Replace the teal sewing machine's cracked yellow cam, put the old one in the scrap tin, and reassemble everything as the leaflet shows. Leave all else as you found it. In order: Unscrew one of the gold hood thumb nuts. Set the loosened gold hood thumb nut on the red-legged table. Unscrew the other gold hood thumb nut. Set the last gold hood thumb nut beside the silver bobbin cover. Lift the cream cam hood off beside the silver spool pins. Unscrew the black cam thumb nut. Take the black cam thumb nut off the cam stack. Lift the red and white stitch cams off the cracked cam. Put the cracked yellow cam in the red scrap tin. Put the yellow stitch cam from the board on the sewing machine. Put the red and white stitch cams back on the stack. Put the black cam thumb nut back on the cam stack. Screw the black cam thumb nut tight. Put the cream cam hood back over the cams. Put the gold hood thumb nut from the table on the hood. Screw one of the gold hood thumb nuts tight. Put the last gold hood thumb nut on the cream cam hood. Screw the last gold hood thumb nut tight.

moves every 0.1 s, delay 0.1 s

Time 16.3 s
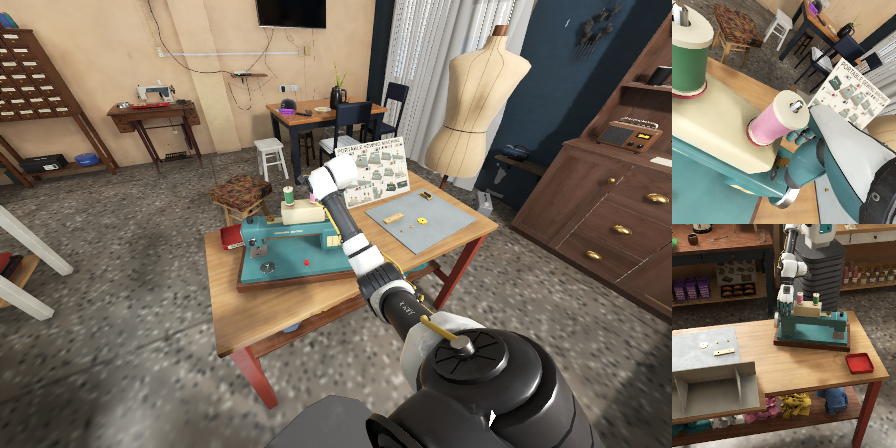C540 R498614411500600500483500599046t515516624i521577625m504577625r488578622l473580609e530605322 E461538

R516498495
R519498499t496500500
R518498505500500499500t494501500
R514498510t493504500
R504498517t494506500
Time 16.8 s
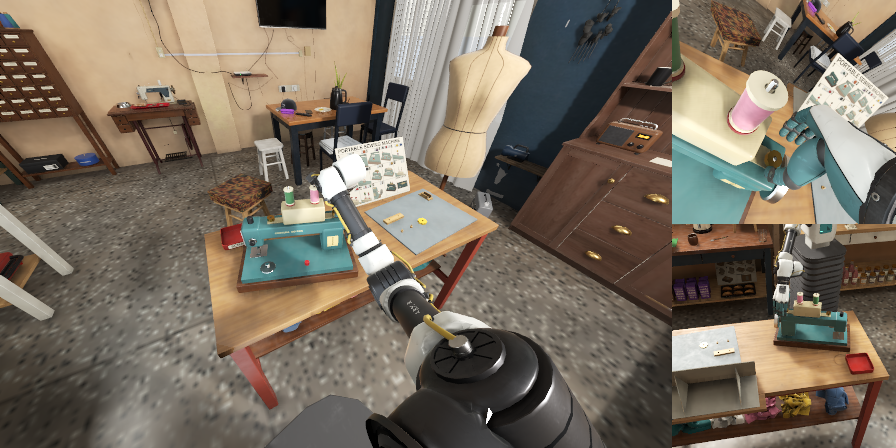C540 R505615411500600500483500599050t517512624i521577625m504577625r488578622l473580609e536605323 E461538

R493498521t498504500
R480498512t501500500
R473497498t503499500
R480497483
R493498474
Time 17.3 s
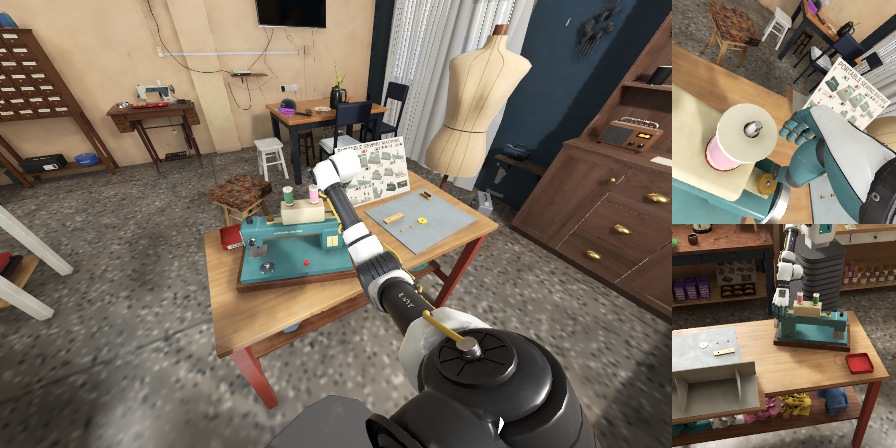C540 R499614417500600500483501599042t512520624i521577625m504577625r488578622l473580609e526602324 E461538

R508499476t502495500
R519500484t500490501
R524499498t497491501
R523499510t494493500
R511498520t494499500
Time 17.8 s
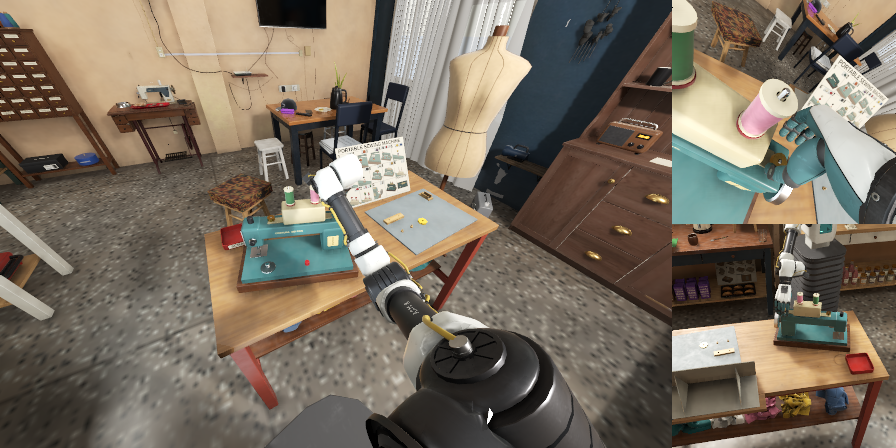C540 R504614411500600500483500599051t519511625i521577625m504577625r488578622l473580609e536605323 E461538

R496498523t495504500
R480498512t499504500
R473498498t500505500
R479498483t504503500
R491498474t507499500
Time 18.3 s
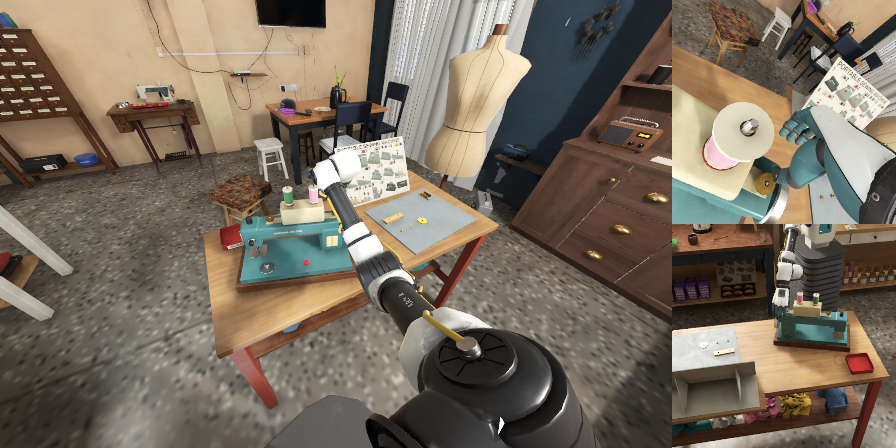C540 R499614417501600500483501598042t510520624i521577625m504577625r488578622l473580609e526601324 E461538

R507499475t506494501
R519499483t502491501
R525499498t499493501
R523499510t495495500
R511499520t493500500
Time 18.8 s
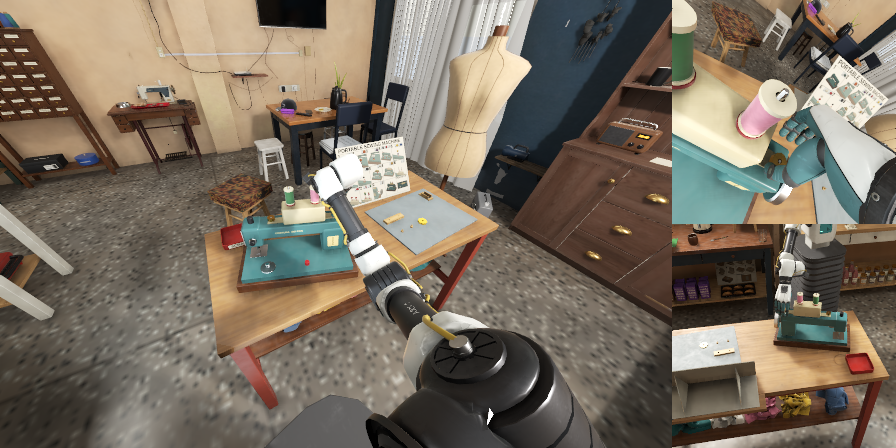C540 R504614411500600500483500599051t521511625i521577625m504577625r488578622l473580609e536604323 E461538

R496499523t494505499
R480498512t497505499
R473498498t500505500
R479497482
R491498473t506499501
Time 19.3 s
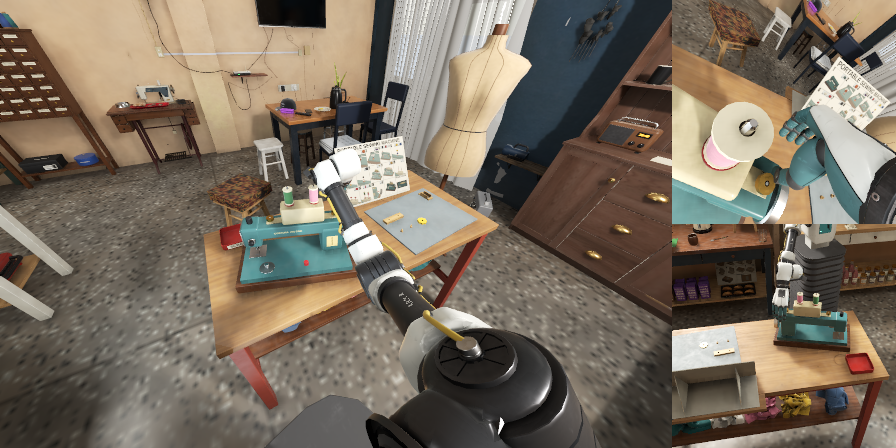C540 R499614417501600500483500598042t510520623i521577625m504577625r488578622l473580609e526601324 E461538

R507499475t506494501
R519500484t502490501
R525499498t499490501
R523499510t495493500
R512499520t492499500
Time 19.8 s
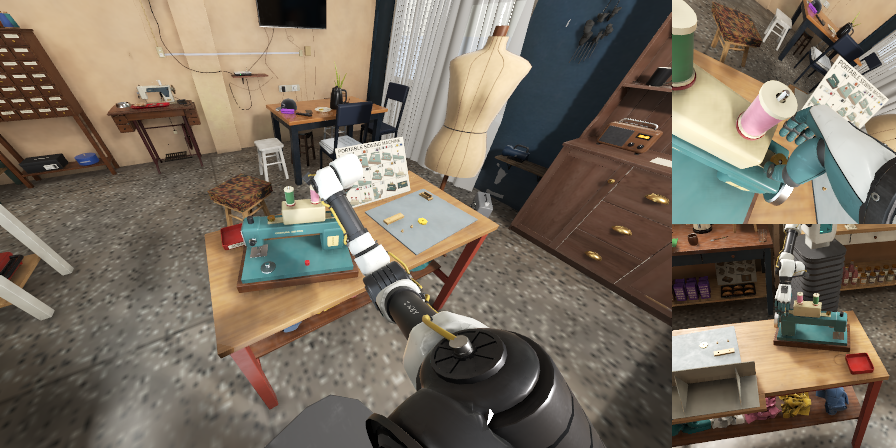C540 R504614411500600500483500599051t522510625i521577625m504577625r488578622l473580609e536604323 E461538

R496499522t493505500
R480499512t496506500
R472498498t499505500
R479497483t503504500
R491498473t507500500
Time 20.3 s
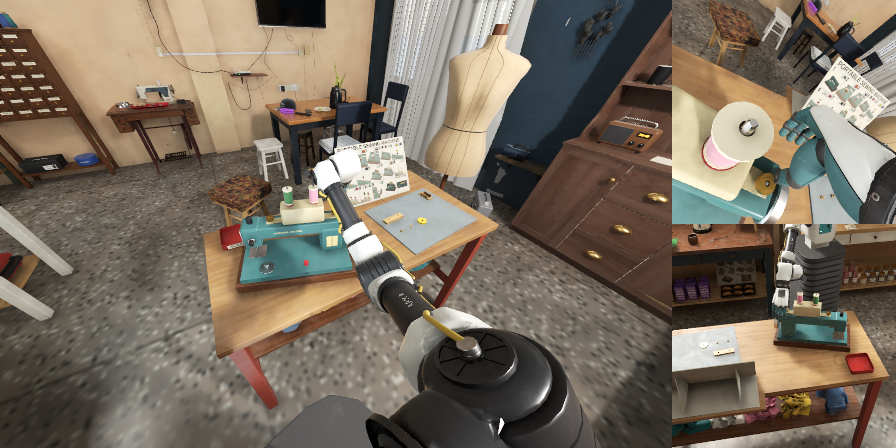C540 R500615417501600500483501598045t508517624i521577625m504577625r488578622l473580609e527600325 E461538

R508500473500501500500t506495500
R519500479t502490501
R518499488t498490501
Rt496493500
Rt497498500
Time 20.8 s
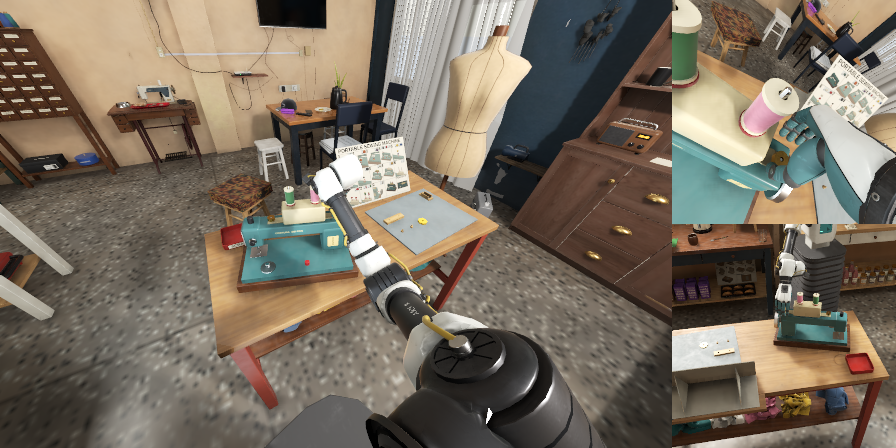C540 R503614409500600500483500599047t517515624i521577625m504577625r488578622l473580609e535606321 E461538

Rt499501500
Rt499503500
hold
hold
R501498497
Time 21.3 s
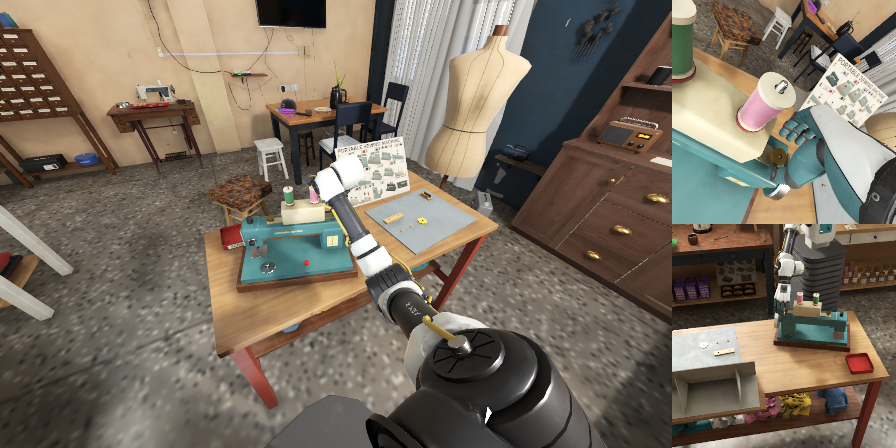C540 R503614408500600500483500599046t515516624i521577625m504577625r488578622l473580609e535606321 E461538

hold
hold
hold
R507498507
R513498516
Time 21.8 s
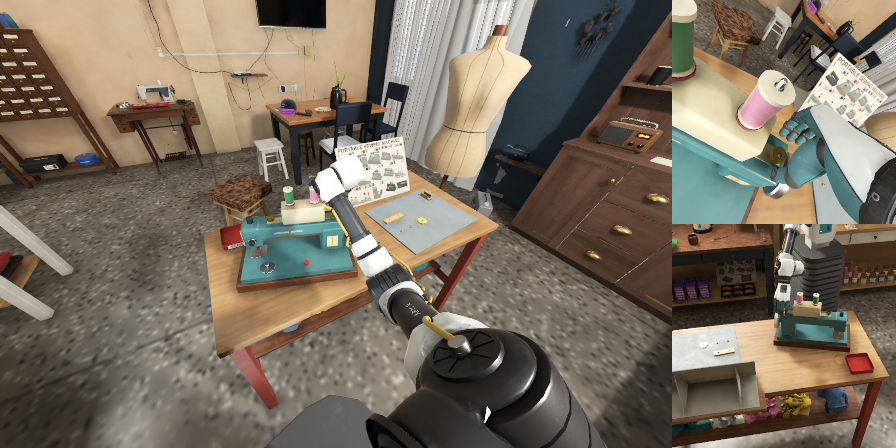C540 R503615408500600500483500599046t515516624i521577625m504577625r488578622l473580609e535606321 E461538

R508497523
R495498523
R480498512t501502500
R473498498
R479498483
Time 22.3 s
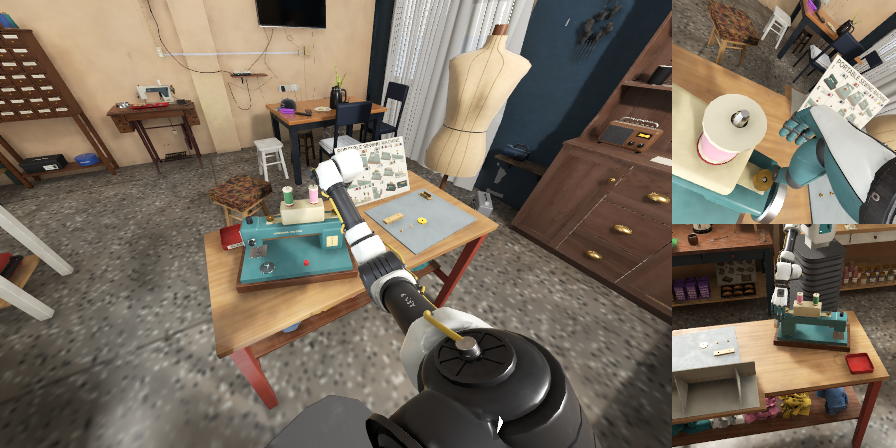C540 R500614417500600499483501599042t511520624i521577625m504577625r488578622l473580609e527601325 E461538

R491498474t506496501
R506499475t505492501
R519500484t501490501
R524499498t498493501
R522499510t495496500
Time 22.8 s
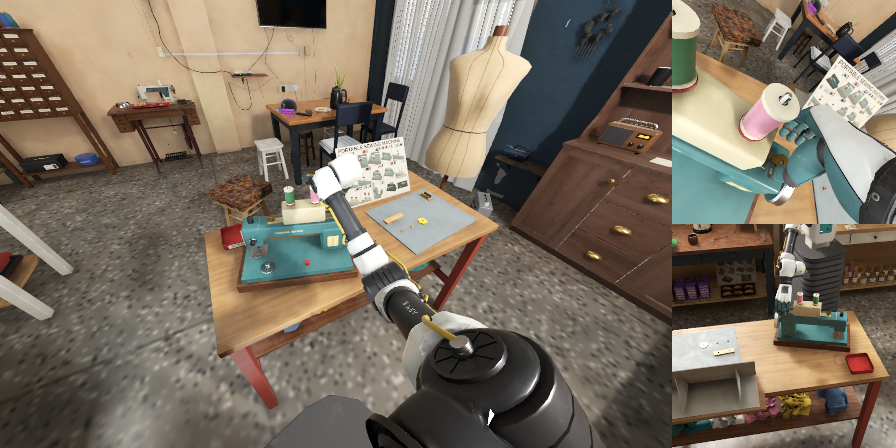C540 R504614410500600500484500599049t521513625i521577625m504577625r488578622l473580609e535605322 E461538

R509499520t494500500
R494499522t496503500
R479498512t498503500
R472497498t500504500
R479497482t504503500
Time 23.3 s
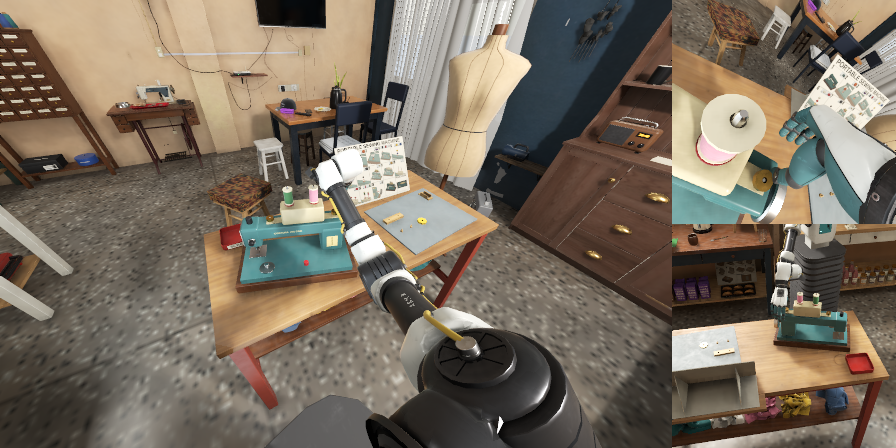C540 R500614417500600499483501599043t508519624i521577625m504577625r488578622l473580609e527600325 E461538

R490498473t508498500
R507500475t507492501
R519500483t502488501
R524499498t499491501
R522499510t495494500
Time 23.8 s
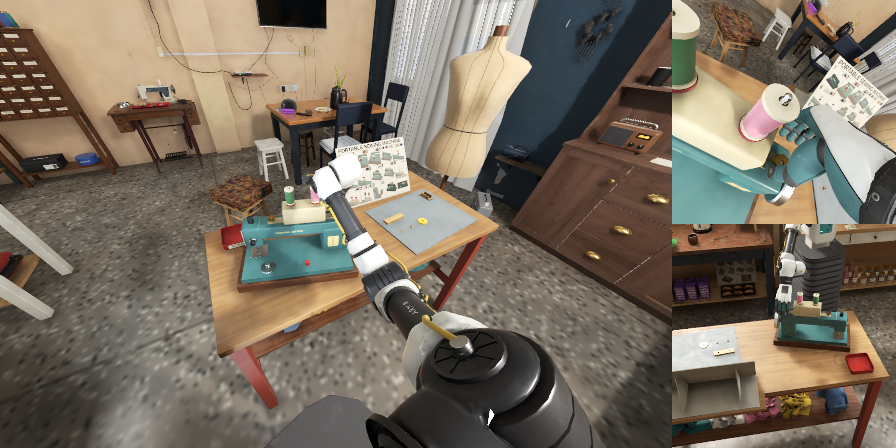C540 R503614410500600500483500599049t521513625i521577625m504577625r488578622l473580609e535605322 E461538

R510499520t494499500
R495499522t494504499
R479498511t498505500
R472498497t500505500
R478497483t505504500
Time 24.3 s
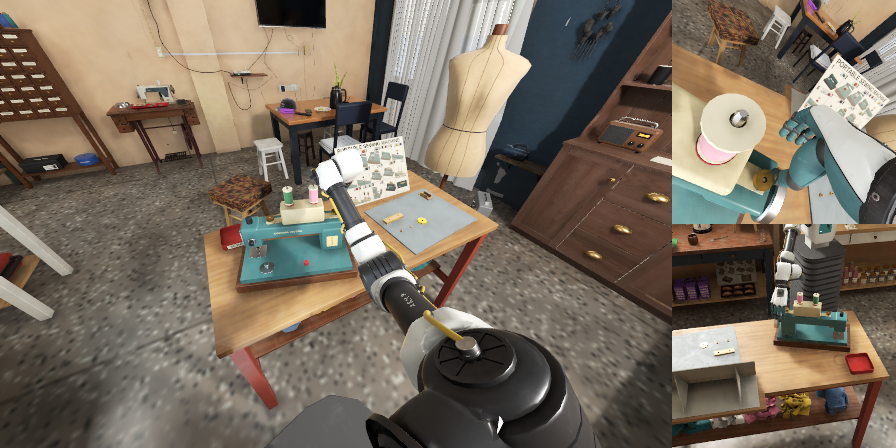C540 R502614417501600499483501599047t509515624i521577625m504577625r488578622l473580609e530600325 E461538

R491498474t508499501
R507500475t507493501
R518500481t502494501i500498500m500498500r500498500l500498500
R515497483t499497500
R507495483t497500500r500498500
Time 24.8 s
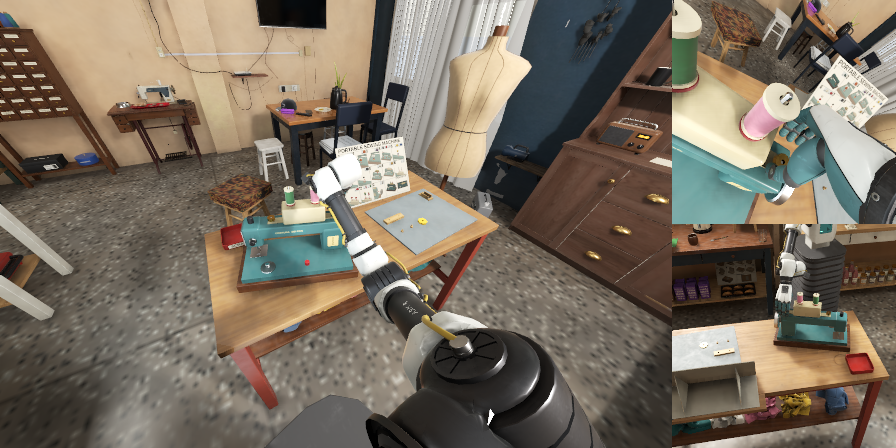C540 R502614408500600500483500599044t518517624i521576625m504576625r488577622l473578609e535606321 E461538

R500496487t497501500
hold
R499498497t499501500
hold
hold
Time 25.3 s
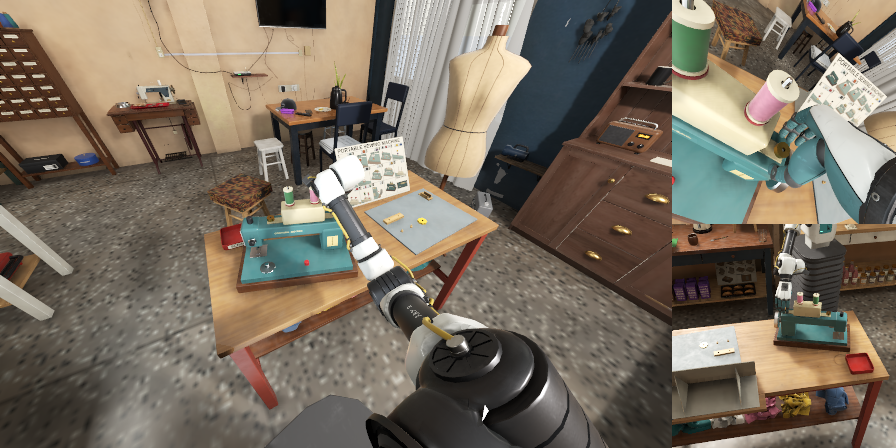C540 R502613405500600500483500599042t515517624i521575625m504575625r488576622l473578609e536608320 E461538

hold
Rr500497500l500497500
R499498499t500505500i500498500m500498500r500494500l500494500
R499499499i500496500m500495500r500495500
Rt499512500i500489500m500488500r500488500l500488500
Rt499511500i500489500m500488500r500492500l500493500
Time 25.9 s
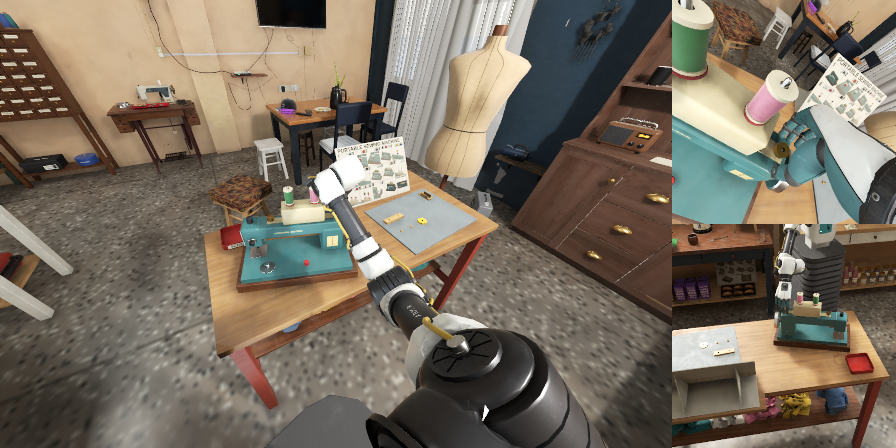C540 R502614405500600500483500599037t516521624i521573625m504573625r488571622l473573609e536608320 E461538

Rt500506500i500494500m500499500r500496500l500496500
Rt501508498i500496499m500498499r500496500l500496500
Rt501514495i500495498m500496498
Rt501509497i500496499m500496499
R500497499t500506498
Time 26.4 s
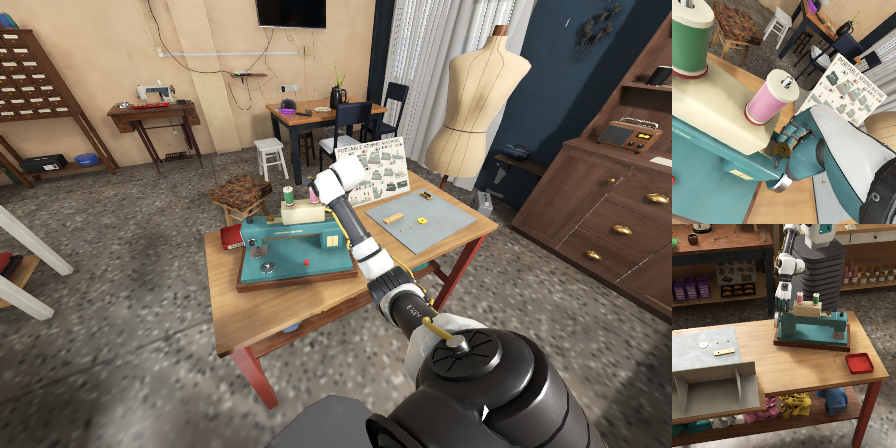C540 R502614405500600500483501599017t515532624i521564625m504565625r488561622l472563609e536608320 E461538

R500492499t500507498i500496499m500496499
R500485499t501510497i500494498
R500480499
R500479498t501511497i499493498m500494498r500498500l500499500
R499485498
